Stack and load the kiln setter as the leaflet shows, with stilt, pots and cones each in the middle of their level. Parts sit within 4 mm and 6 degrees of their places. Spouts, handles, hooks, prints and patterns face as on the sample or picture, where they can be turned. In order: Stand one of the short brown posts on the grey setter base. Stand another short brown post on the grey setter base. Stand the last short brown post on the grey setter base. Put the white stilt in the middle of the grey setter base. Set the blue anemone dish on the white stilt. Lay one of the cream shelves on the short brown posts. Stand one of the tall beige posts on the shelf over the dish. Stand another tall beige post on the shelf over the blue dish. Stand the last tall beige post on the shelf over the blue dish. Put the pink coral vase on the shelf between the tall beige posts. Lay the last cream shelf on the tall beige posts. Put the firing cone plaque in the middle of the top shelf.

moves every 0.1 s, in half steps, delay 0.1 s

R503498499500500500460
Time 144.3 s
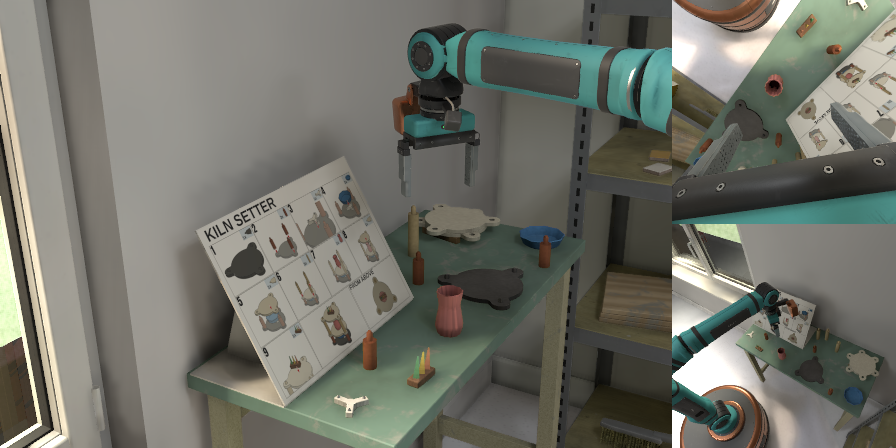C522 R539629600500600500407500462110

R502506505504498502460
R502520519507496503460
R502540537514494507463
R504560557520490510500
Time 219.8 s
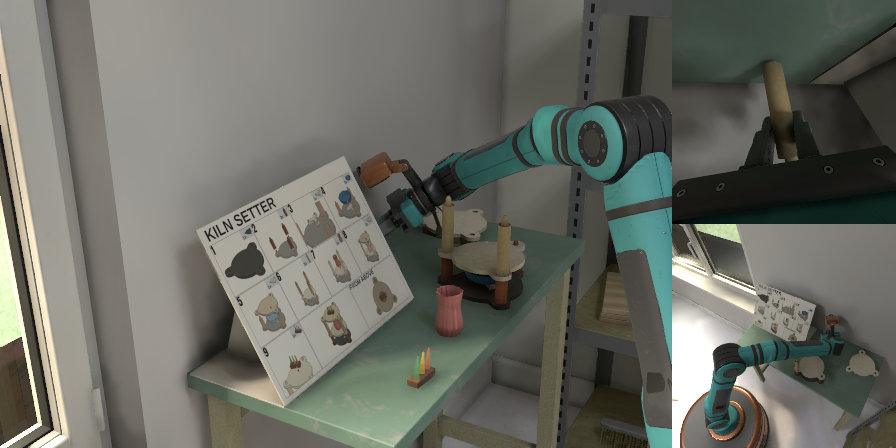C522 R508682677417555494507500400023

R511388496500504500500
R520378494500508500500
R538380494499514502500
R555386491501522503500
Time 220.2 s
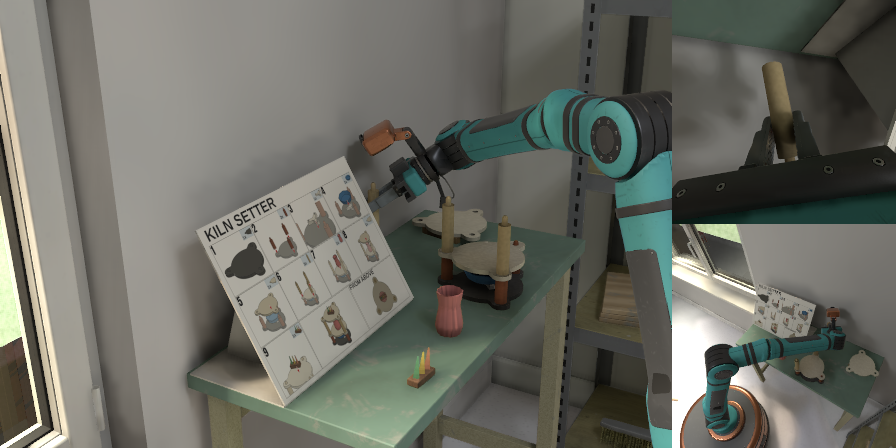C522 R510663676417555497504500400023

R574404489502530501500
R592422484500536500500
R604444483500540500500
R610464484500542500500
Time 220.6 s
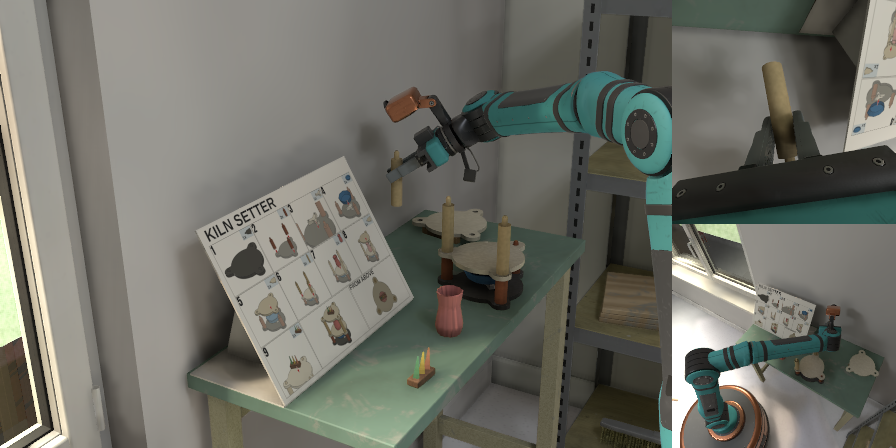C522 R524647674417555512485499401023

R610480484501544498500
R610490484501544498500
R611496482501544498500
R613498481501544498500
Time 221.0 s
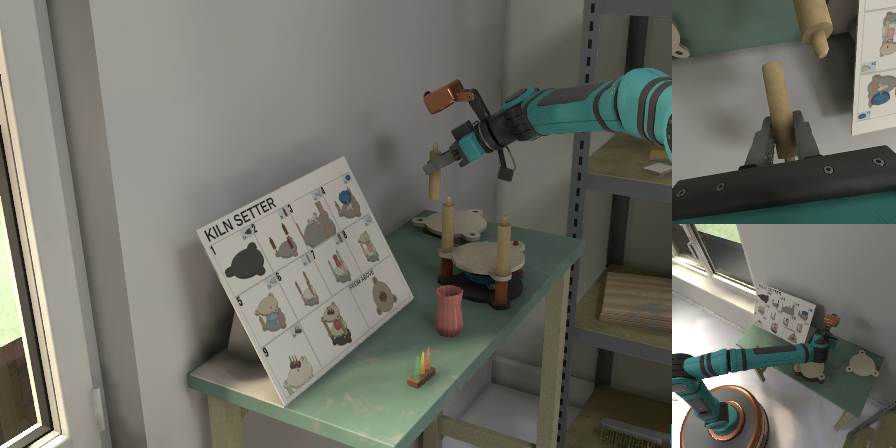C522 R543644672423555534459499409023

R613500481501544498500
R613504481501544498500
R612510483501544498500
R612518483501544498500
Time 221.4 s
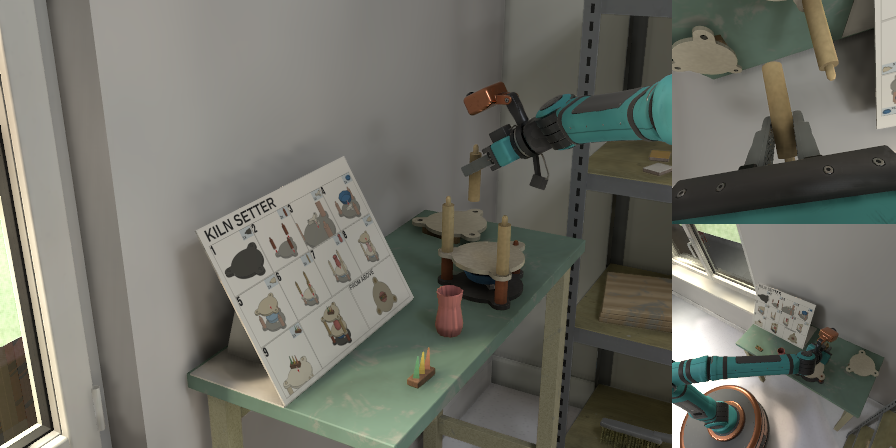C522 R564644669435555553437500423023

R602528482501538498500
R583540484500532500500
R559544488498522499500
R532542493498514499500
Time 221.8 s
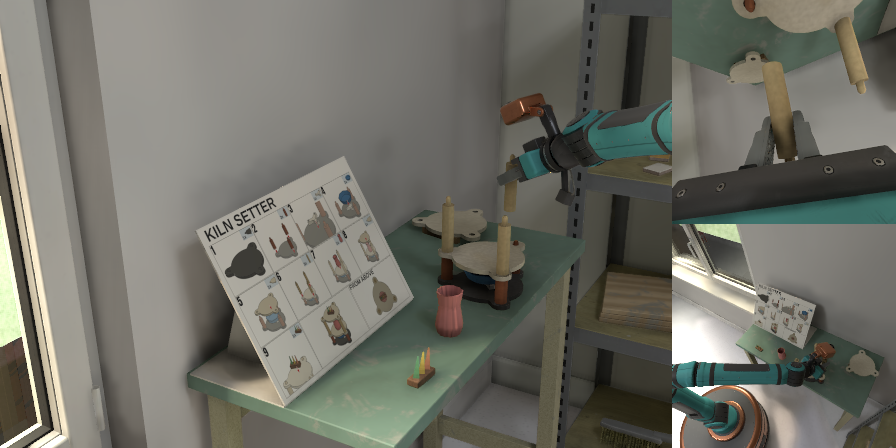C522 R581649666449554566421500439023

R514528498
R504514497
hold
hold
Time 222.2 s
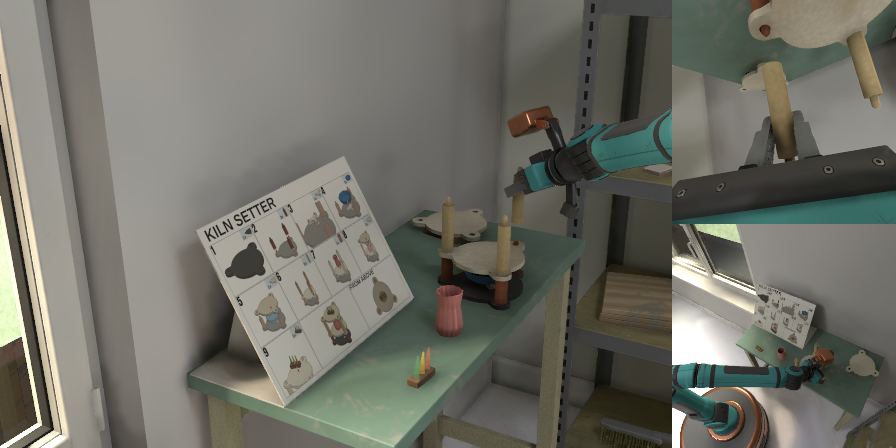C522 R584655666452555568418500442023

R501498498
hold
R501506498
R499522497
R499536497
R499542497503500499500
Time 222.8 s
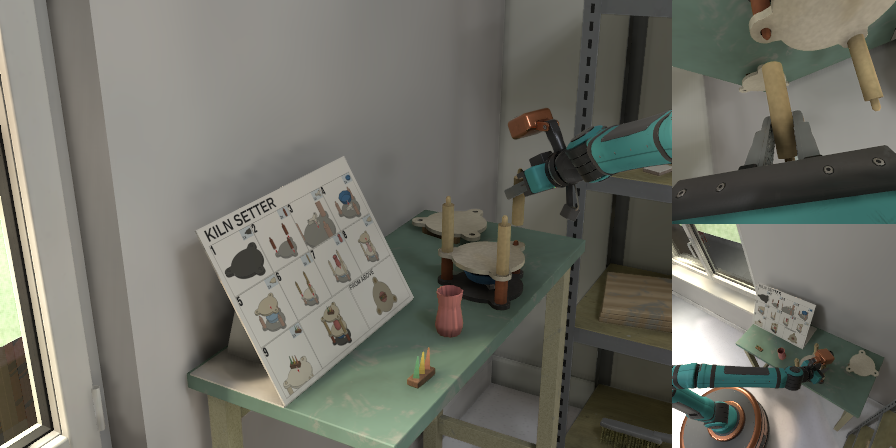C522 R584656666452555568418500442023

R499540497
R499534497
R501528498
R501520498
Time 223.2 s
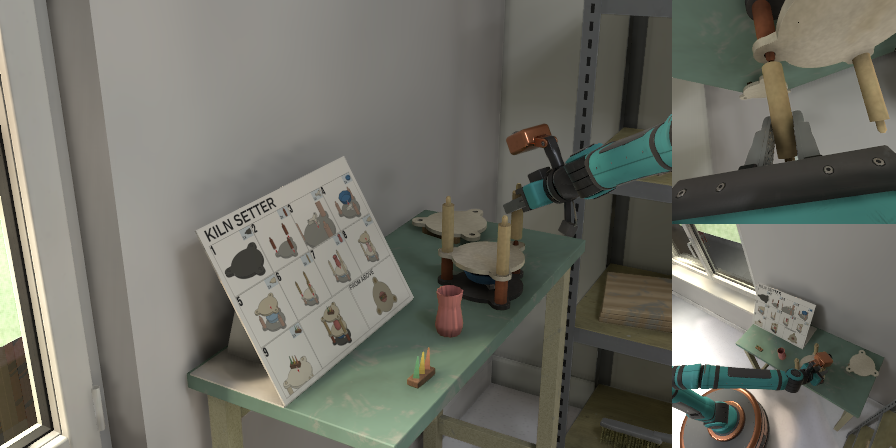C522 R583664665452555569418501442023

R501512498
hold
R501500498500500500525
hold
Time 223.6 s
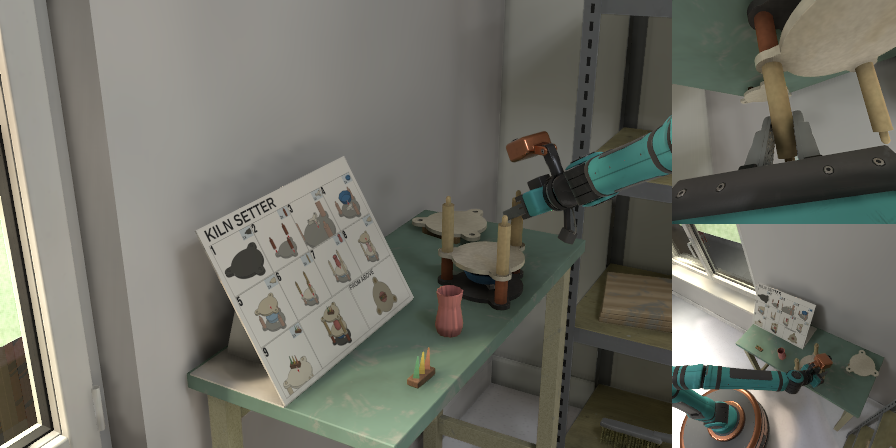C522 R584667665452554569418501442023

hold
hold
R504492491
R513482477
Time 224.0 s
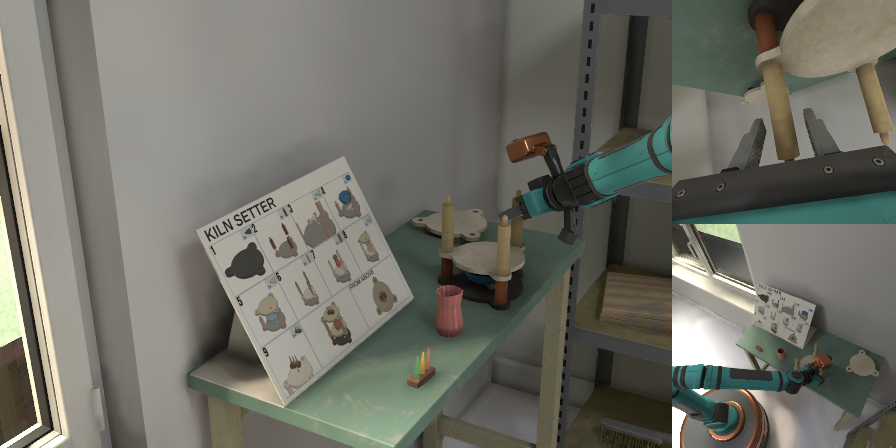C522 R584667666452555569418501442048

R525460461
R533432449
R518420440496502498526
R488424428490504493500
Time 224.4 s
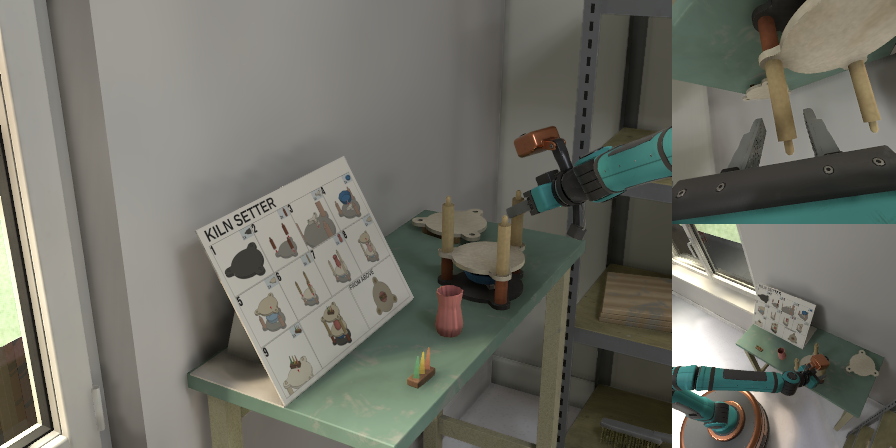C522 R587661660452555569418501442048

R454442416485506490500
R435458404482506487500
R428470396480508486500
R427478394477508487500
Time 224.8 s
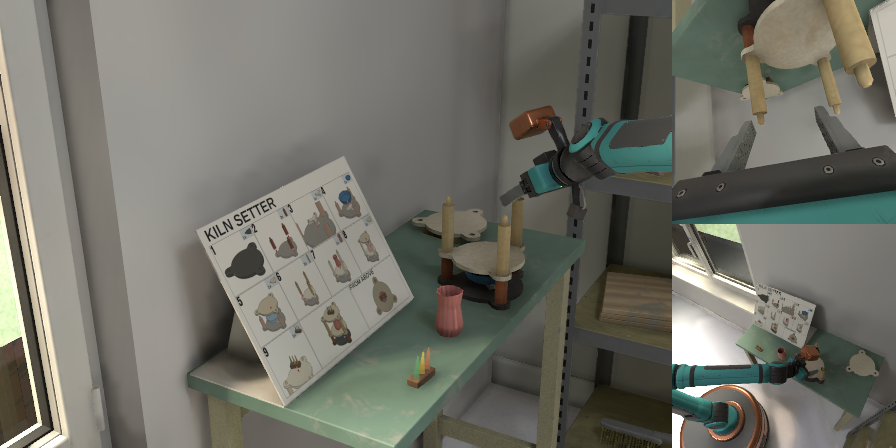C522 R582650646457562565417500445074

R428484392477508487500
R430488393477508487500
R428496392477508487500
R428506392477508487500
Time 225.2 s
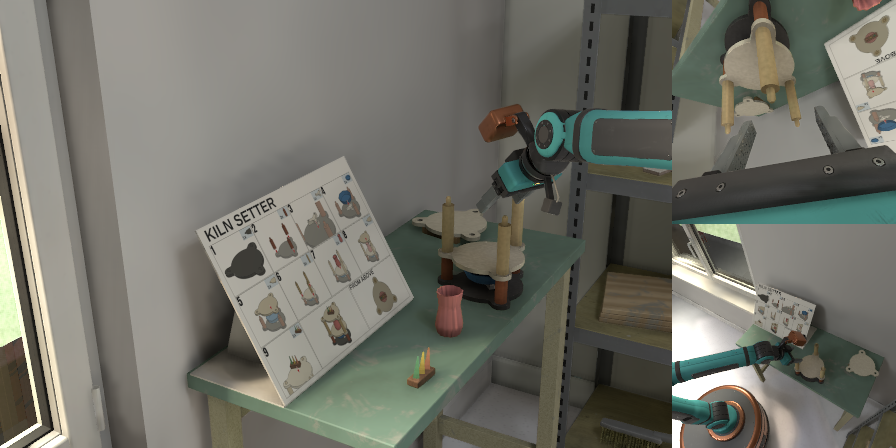C522 R568647627466574558414501449074

R428528396477508489500
R431550404477508489500
R440576418480506490500
R451598436483504494500
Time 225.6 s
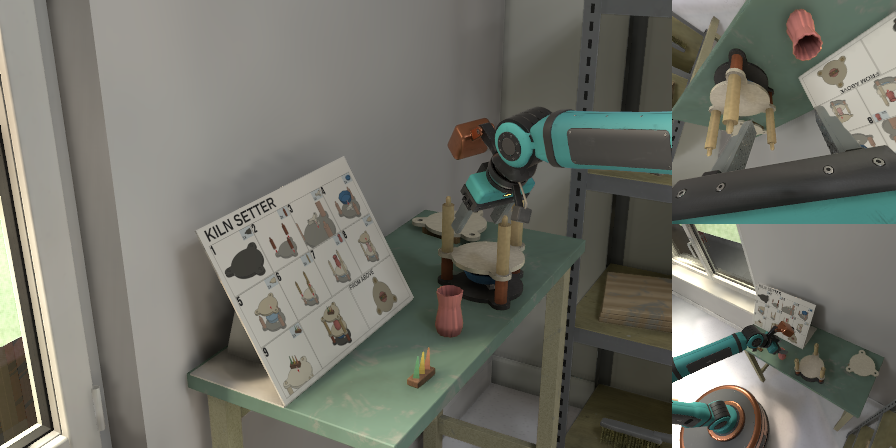C522 R556651609475583550411501454074

R467606458488502497500
R480598477492502498500
R490578489
R496558494
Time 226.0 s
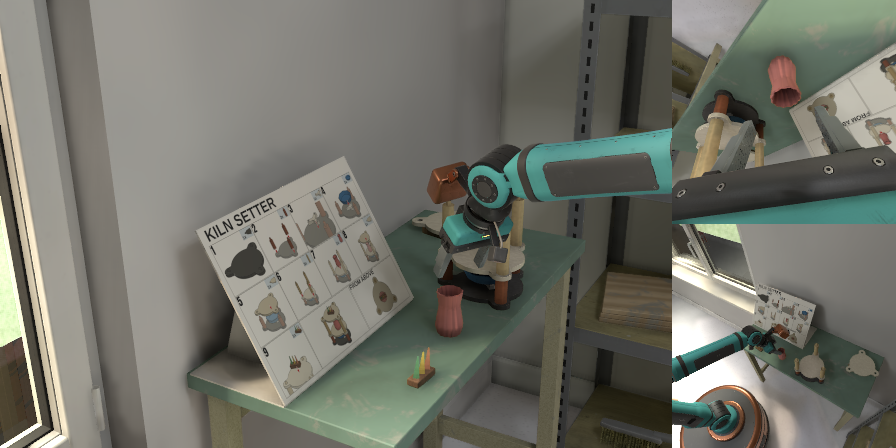C522 R548669600479587544410501456074

R497534496
R499514497
hold
hold
